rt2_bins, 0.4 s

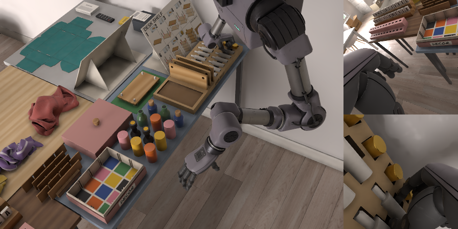R -190 -533 41, -27 32 -91, -83 -56 6, 11, tips 15 28 124, 22 65 125, 5 44 74, -11 40 66, -27 37 60. L 333 300 321, -6 7 -100, -99 13 7, 96, tips 15 12 123, 26 -105 124, 5 -106 125, -16 -106 122, -40 -102 103. Base. Camera 564 931 1377, -17 -65 -75, -93 35 -9

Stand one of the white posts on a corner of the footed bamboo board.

0 128 128 128 129 129 128 255 129 146 123 126 109 122 128 128 126 128 128 126 128 128 126 128 128 128 128 128 128 0 128 128 128 128 128 128 128 128 128 128 128 128 128 128 128 128 128 128
